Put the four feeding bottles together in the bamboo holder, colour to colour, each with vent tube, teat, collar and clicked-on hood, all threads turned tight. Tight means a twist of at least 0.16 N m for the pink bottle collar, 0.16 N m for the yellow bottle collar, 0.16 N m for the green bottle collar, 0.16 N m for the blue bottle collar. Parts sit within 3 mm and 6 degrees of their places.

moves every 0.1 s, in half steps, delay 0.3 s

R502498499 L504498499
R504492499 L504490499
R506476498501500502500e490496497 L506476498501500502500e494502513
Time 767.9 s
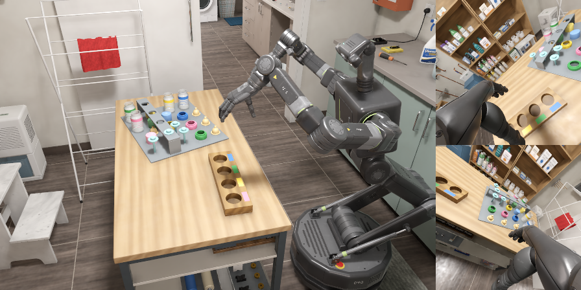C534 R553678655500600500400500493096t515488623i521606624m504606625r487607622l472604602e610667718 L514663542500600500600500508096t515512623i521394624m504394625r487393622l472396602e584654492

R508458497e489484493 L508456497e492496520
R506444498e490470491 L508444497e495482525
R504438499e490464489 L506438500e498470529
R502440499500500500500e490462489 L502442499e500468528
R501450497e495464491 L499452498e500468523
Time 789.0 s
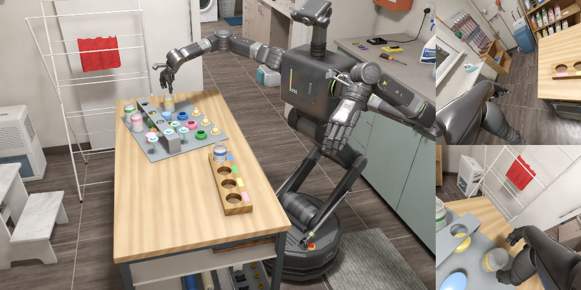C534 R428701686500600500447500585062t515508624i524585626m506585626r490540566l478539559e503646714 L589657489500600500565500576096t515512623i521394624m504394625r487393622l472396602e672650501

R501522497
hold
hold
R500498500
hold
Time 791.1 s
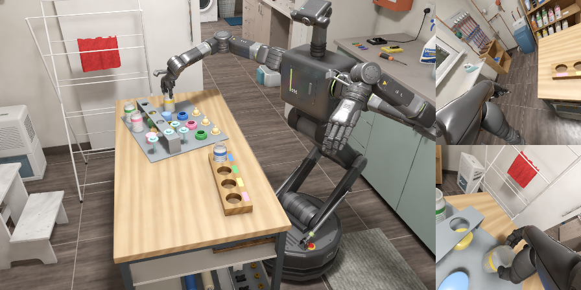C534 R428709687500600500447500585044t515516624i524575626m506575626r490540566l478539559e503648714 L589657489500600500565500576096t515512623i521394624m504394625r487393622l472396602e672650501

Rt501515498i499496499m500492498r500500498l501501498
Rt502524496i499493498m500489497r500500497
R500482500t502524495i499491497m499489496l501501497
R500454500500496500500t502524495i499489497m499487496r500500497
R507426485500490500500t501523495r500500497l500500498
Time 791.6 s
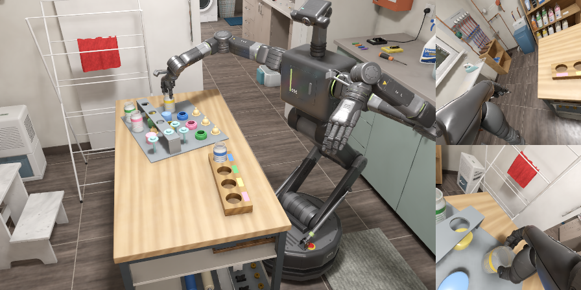C534 R428709687500600500447500585041t515516625i524572626m506572626r490540565l479539558e503648714 L589657489500600500565500576096t515512623i521394624m504394625r487393622l472396602e672650501

R520410456500482500500l500500498
R535416423502476499500r500500497l500500498
R550442392502476499500e489472481
R558468374500476500500r500501497l500501498
R558480370500478500500
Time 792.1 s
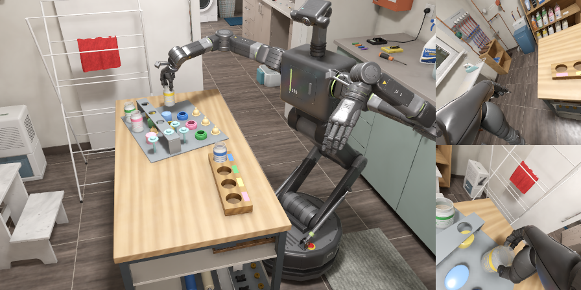C534 R431694682500600500440500580039t515517624i524572625m506572625r490540561l479540555e504646715 L589657490500600500565500576096t515512623i521394624m504394625r487393622l472396602e672650501

R560486369499478498500
R560486369499478498500r500501498l500501498
R561486371499478498500e468466431
R560484369499478498500e469462422
R560482369499478498500r500502499e471462410
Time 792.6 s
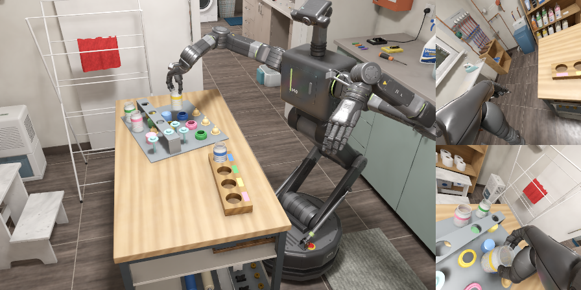C534 R445687651500600500425499567039t515517624i524572625m506572625r490541558l478541553e499640707 L589657489500600500565500576096t515512623i521394624m504394625r487393622l472396602e672650501

R560482369499478498500e475464403
R561484371500478500500
R561484371498478501500e488464393
R561486371497478499500e499456389
R559482371497478499500e507460386
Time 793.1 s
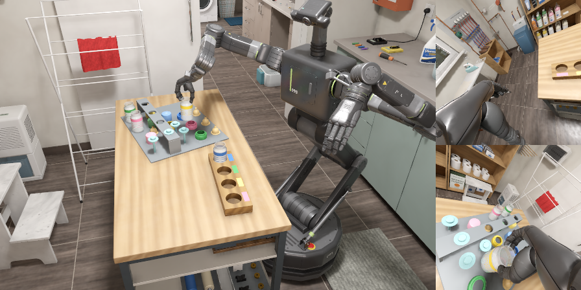C534 R460683618500600501414500551039t515517624i524572625m506572625r490543556l478542551e491631686 L589657489500600500565500576096t515512623i521394624m504394625r487393622l472396602e672650501

R560482373500476500500e511472387 L501498502
R560484373500476500500
R561484371498478501500
R560484373497478499500
R560484373497478499500
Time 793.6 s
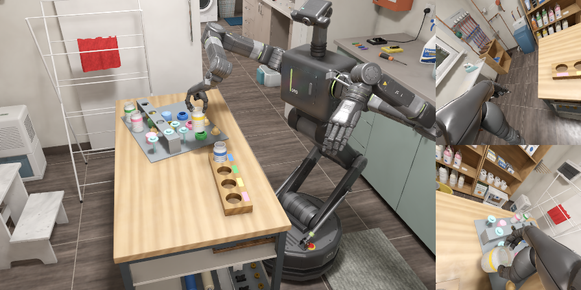C534 R475680586500600501406500534039t515517624i524572625m506572625r490543556l478542551e491622658 L590657489500600500565500576096t515512623i521394624m504394625r487393622l472396602e672650501

R560484375498478501500
R560482373498478501500
R562482373498476501500
R560492373498476501500t500523495i498489498m501488496e561532394
R557512378498474501500e556562398
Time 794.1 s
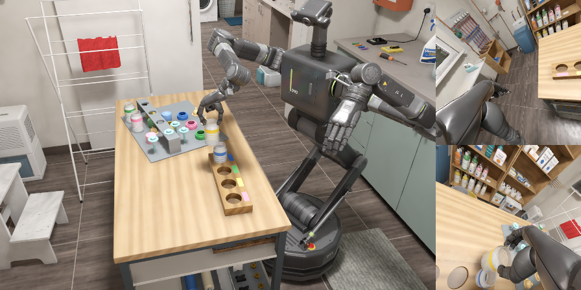C534 R490676553500600500401500516039t515517624i524572625m506572625r490543556l478542551e499621630 L589657489500600500565500576096t515512623i521394624m504394625r487393622l472396602e672650501

R546548400498474501500e544574418
R531590433498474501500e520584450
R515602467498476501500e497578480
R505588490498482501500e486570497
R497554503498490501500e486550503
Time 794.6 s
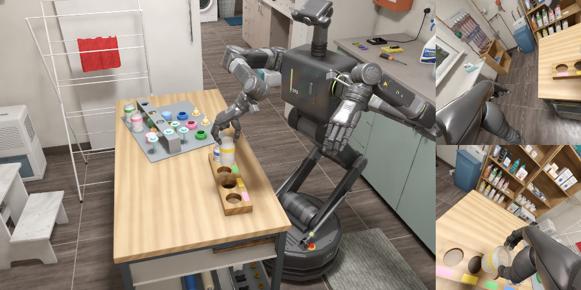C534 R504681524500600501400500494040t515517624i524572625m507572625r490543556l478542551e513631605 L590657489500600500565500576096t515512623i521394624m504394625r487393622l472396602e672650501

R500528504
R501512504498498501500
hold
hold
hold
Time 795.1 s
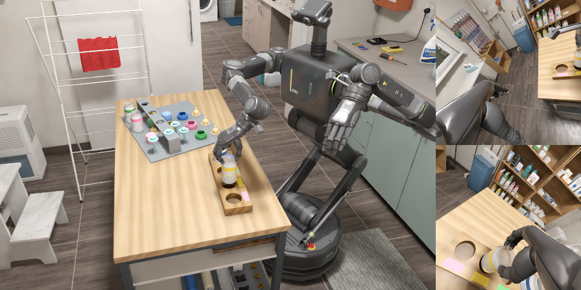C534 R505697521500600500401500483040t514517624i524572625m507572625r490543556l478542551e511646603 L589657489500600500565500576096t515512623i521394624m504394625r487393622l472396602e672650501

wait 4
R500496504
hold
hold
Rt502524495m499488496
hold
hold
R499512503502500499500
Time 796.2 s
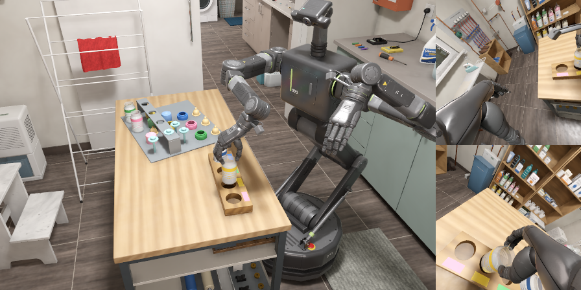C534 R505697521500600500402500483040t514517624i524572625m507572625r490543556l478542551e511646603 L589657489500600500565500576096t515512623i521394624m504394625r487393622l472396602e672650501

R497526503
R497532503502500499500
R499528503
R501526502
R501526504e501528497
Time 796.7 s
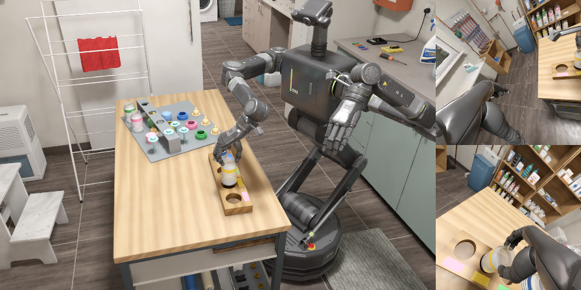C534 R505700521500600501401500483039t515517625i524572625m506572625r490543556l478542551e511647603 L590657489500600500565500576096t515512623i521394624m504394625r487393622l472396602e672650501

R501524504e501532497
R500524504e501530497
Re503516497
hold
R501500502
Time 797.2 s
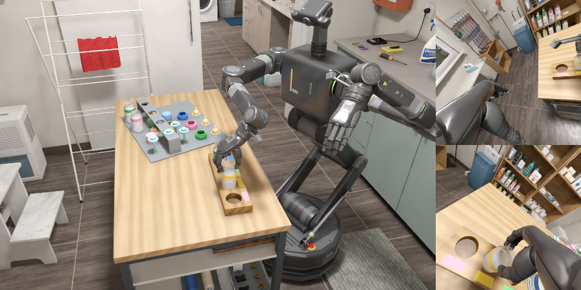C534 R505707521500600501401501483039t515517625i524572625m506572625r490543556l478542551e511653603 L590657489500600500565500576096t515512623i521394624m504394625r487393622l472396602e672650501

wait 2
R501498502t501512498i499495499m500494498
Rt500499500i500499500m500499500
R501496502i500501500m500501500
R500490504t500499500i500502500m500502500
R495472508t500499500i500503500m500502500
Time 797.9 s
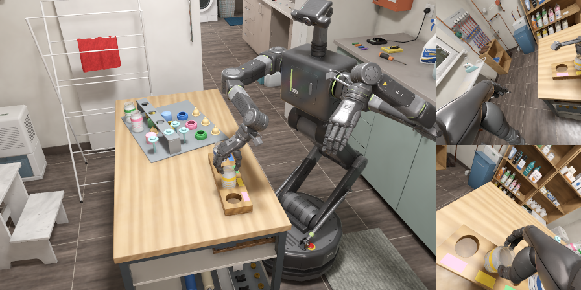C534 R505709521500600501401500483040t515517624i524572625m506572625r490543556l478542551e511655603 L589657489500600500565500576096t515512623i521394624m504394625r487393622l472396602e672650501

R484456519t500498500i500503500m500503500
R454460549t500493500i500509500m500509500r500498504l501498502
R426478581500502500500i500510500m500510500l500499503
R407490601t500496500r500498507l501498506
R404496604r500500504l500500504
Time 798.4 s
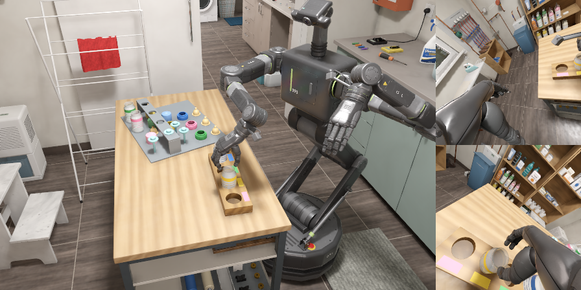C534 R503704523500600501402500483047t515513625i524576625m506576626r490543556l478542551e510652604 L590657489500600500565500576096t515512623i521394624m504394625r487393622l472396602e672650501

R404496604r500500504l500500502
R405496601500502500500l500500502e452504601
R405496601r500500502
R406498603r500500502
R402496605500502500500l500500501
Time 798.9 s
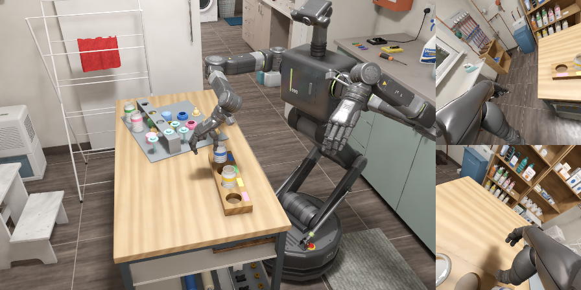C534 R480702547500600501401500484061t515508625i524585625m506585626r490541563l478540556e493649627 L589657489500600500565500576096t515512623i521394624m504394625r487393622l472396602e672650501

R404496604r500499501
R404496604500502500500
R406496603l501500501
R403496602500502500500
R403496602l501499501
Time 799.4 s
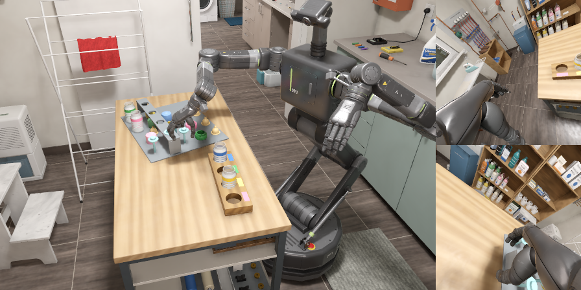C534 R456701572500600501401500485061t515508625i524585625m506585626r490541566l478540559e485650653 L589657489500600500565500576096t515512623i521394624m504394625r487393622l472396602e672650501

R403498602
R404496604498502501500
R404496604
R406496603
R405498601500502500500
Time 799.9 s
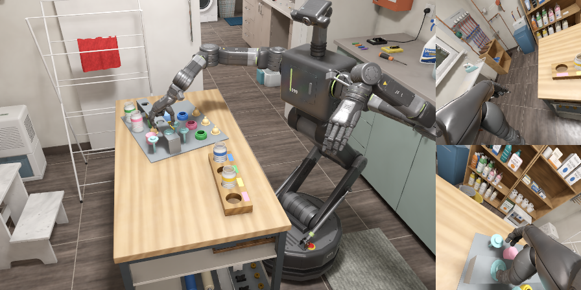C534 R434701595500600501401500486061t515508625i524585625m506585626r490540566l479539560e485651673 L589657489500600500565500576096t515512623i521394624m504394625r487393622l472396602e673650501

R407498601
R406496599
R411496595499502503500
R431496573
R454498549
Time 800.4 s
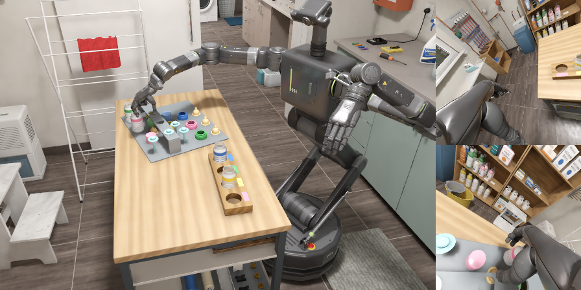C534 R410701620501600500401501487061t515508625i524585625m506585626r490540566l479539560e487652682 L589657489500600500565500576096t515512623i521394624m504394625r487393622l472396602e673650501

R474496527
R488498515
R496496506
hold
hold
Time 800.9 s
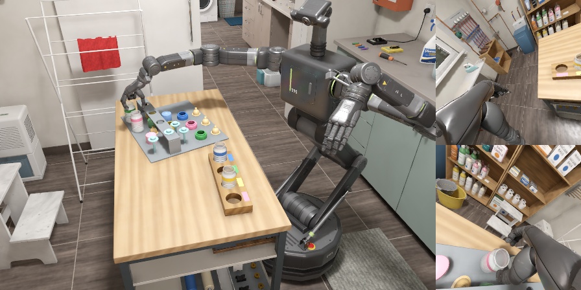C534 R395700636501600499401501488061t515508625i524585625m506585626r490540566l479539560e487653680 L589657489500600500565500576096t515512623i521394624m504394625r487393622l472396602e673650501

hold
hold
R502498499
R501498497 L503498503
hold
R502498499
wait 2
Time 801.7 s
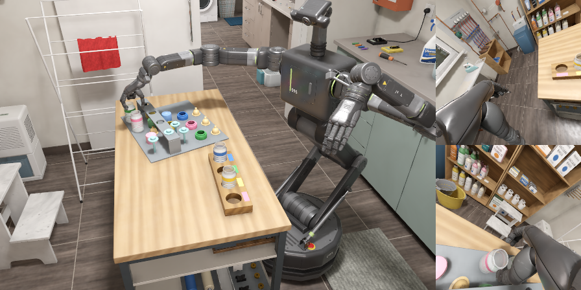C534 R394700637500600500401500488061t515508625i524585625m506585626r490540566l479539560e486653679 L589657489500600500565500576096t515512623i521394624m504394625r487393622l472396602e673650501

hold
R501518504
R503536508502502499500
R503544508
R501536504
R500522500
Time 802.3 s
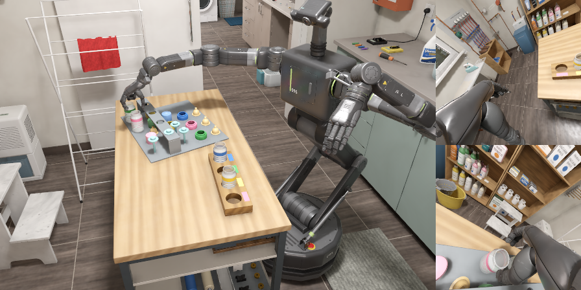C534 R394703637500600500401500488061t515508625i524585625m506585626r490540566l479539560e486654679 L590657489500600500565500576096t515512623i521394624m504394625r487393622l472396602e673650501

hold
L503498501
hold
hold
Rt500504500i500495500m500495500
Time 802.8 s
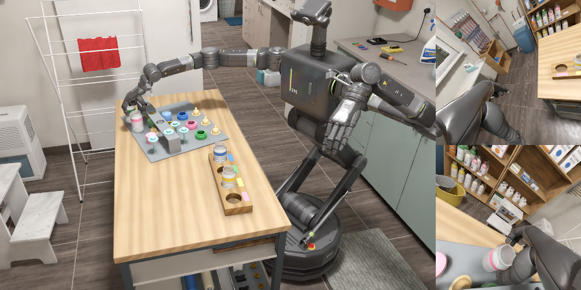C534 R394709638500600501401500489061t515508625i524585625m506585626r490540566l479539560e486657679 L590657489500600500565500576096t515512623i521394624m504394625r487393622l472396602e673650501

hold
Rt500504500i500495500m500495500
Rt500504500i500495500m500495500
Rt500504500i500495500m500494500
Rt500504500i500495500m500494500
Rt500504500i500495500m500494500
Rt500504500i500495500m500494500
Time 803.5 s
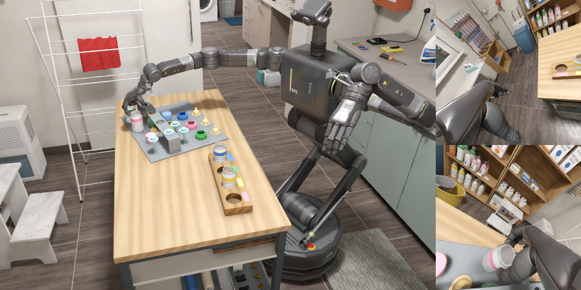C534 R394709638500600501401500489051t515513625i524579625m506579626r490540566l479539560e486657679 L590657489500600500565500576096t515512623i521394624m504394625r487393622l472396602e673650501

Rt500499500i500495500m500500499
Rt500505499i500498500m500497499
Rt501514498i499496499m500494498r500500498l500500498
Rt502523496i499492498m500490497r500500497l500500497
R503482501500498500500t502523495i499490497m500489496l501500497
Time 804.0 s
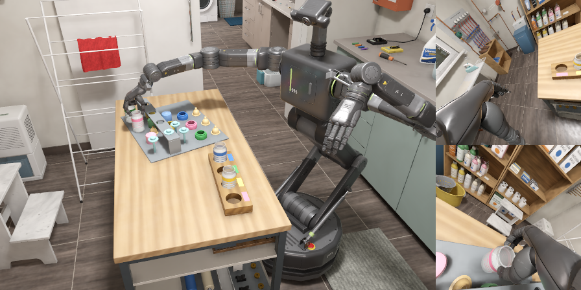C534 R394709638500600500401500489043t515515625i524572626m506573626r490540566l479539560e486657679 L590657489500600500565500576096t515512623i521394624m504394625r487393622l472396602e673650501

R503452501500496500500t502523495i499489497m500487496r500500497l501500497
R507416495498490501500r500500497
R515388484500482500500l500500498
R536388459500476500500r500500497l500500498
R563418428500476500500
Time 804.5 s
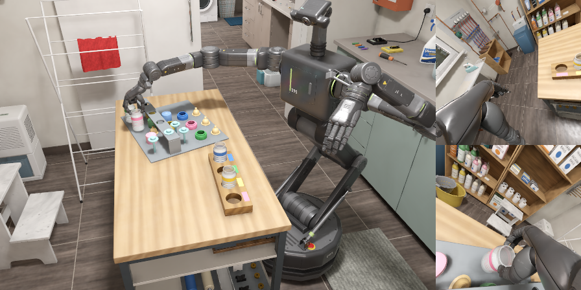C534 R394706638500600501401501488040t515517624i524572625m507572625r491540563l479539556e487655680 L590657489500600500565500576096t515512623i521394624m504394625r487393622l472396602e673650501

R582454404500476500500t501523495r499501497l500501498
R590474392500476500500
R593484389500478500500e499486492
R595488388499478498500r500501499l500501499
R595488388499478498500
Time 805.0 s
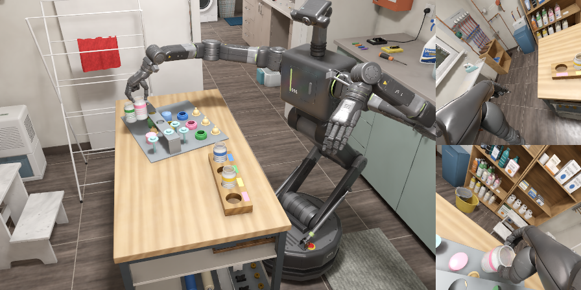C534 R405684625500600500405500470040t515517624i524572625m507572625r491540559l479539553e487648683 L590657490500600500565500576096t515512623i521394624m504394625r487393622l472396602e673650501

R595490388499478498500
R595490388500478500500t502523495i498490498r500501499l500501499
R593488389500478500500
R592486391499480498500
R594488391499480498500
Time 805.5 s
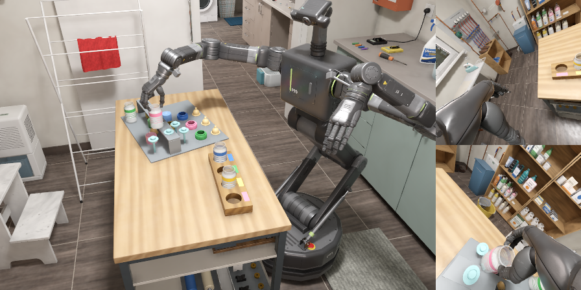C534 R428681597500600501412500453040t515517624i524572625m507572625r490541557l478541552e486645677 L590657489500600500565500576096t515512623i521394624m504394625r487393622l472396602e673650501

R594488391499478498500
R594488391500478500500
R592486391500478500500
R594488391500478500500e515484409
R592488391497478499500e521482407
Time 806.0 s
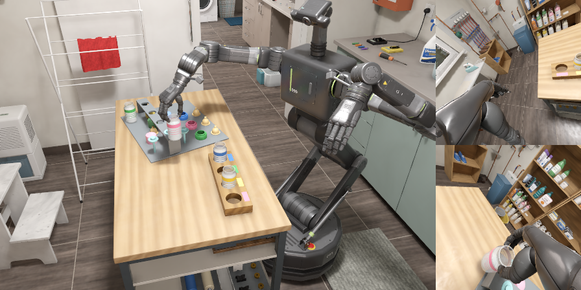C534 R451679569500600501422501437040t515517624i524572625m507572625r490542556l478542551e485643661 L590657489500600500565500576096t515512623i521394624m504394625r487393622l472396602e673650501

R593488393498478501500e528484402
R591488394498480501500
R593486393500478500500 L500496504
R593486393500478500500
R594486391498478501500
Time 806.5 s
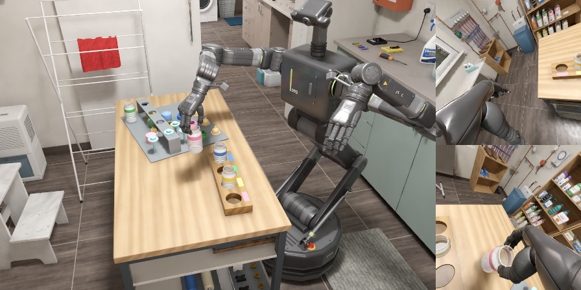C534 R475677541500600501435501424040t515517624i524572625m507572625r490542556l478542551e490639638 L590657489500600500565500576096t515512623i521394624m504394625r487393622l472396602e673650501

R593498393498478501500
R590516396497476499500
R575550415497474499500
R551590443498474501500
R524604472498478501500
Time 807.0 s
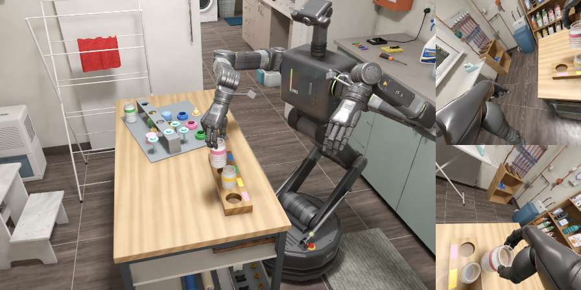C534 R498674513500600501451501413040t515517624i524572625m507572625r490542556l478542551e504638613 L590657489500600500565500576096t515512623i521394624m504394625r487393622l472396602e672650501

R508586493498484501500
R499556503
R500530504500496500500
R501512504
hold
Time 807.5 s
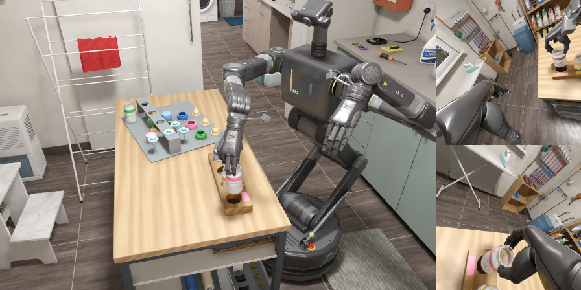C534 R509691499500600501468501405040t515517624i524572625m507572625r490542556l478542551e512649601 L590657489500600500565500576096t515512623i521394624m504394625r487393622l472396602e672650501

hold
hold
hold
hold
hold
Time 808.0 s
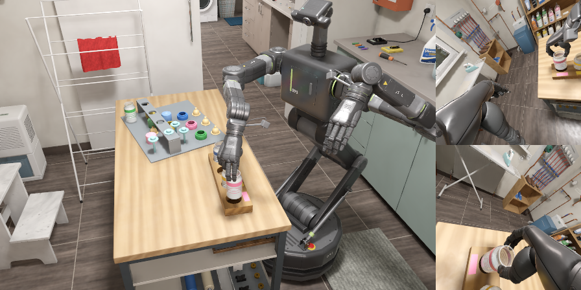C534 R509698500500600501470501404040t515517624i524572625m507572625r490542556l478542551e512651602 L590657489500600500565500576096t515512623i521394624m504394625r487393622l472396602e672650501

hold
hold
R500498504
hold
hold
R501496504
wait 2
R501512504499500503500
R503526503
R503532503499500503500
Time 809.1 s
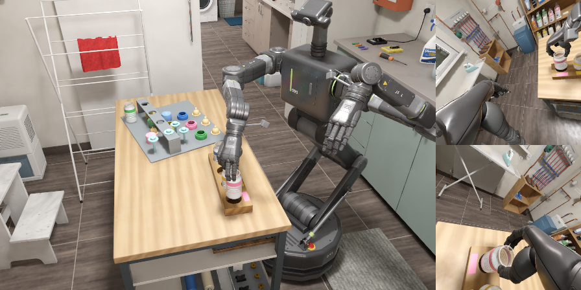C534 R509698500500600501470501405040t515517624i524572625m507572625r490542556l478542551e512651602 L590657489500600500565500576096t515512623i521394624m504394625r487393622l472396602e672650501

R501526504
R501524504
R501524504
R501524504
R501522504
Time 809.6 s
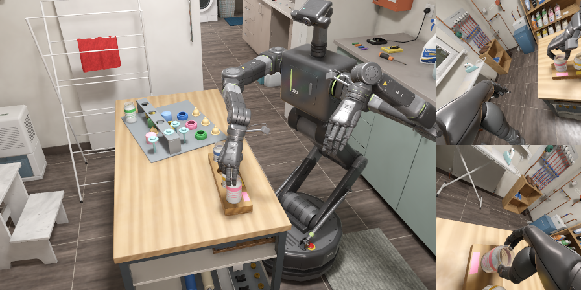C534 R509703500498600501470500405040t515517624i524572625m507572625r490542556l478542551e511654602 L590657489500600500565500576096t515512623i521394624m504394625r487393622l472396602e672650501

R501512502
hold
hold
hold
Rt500512498i500495499m499493498 L501498504
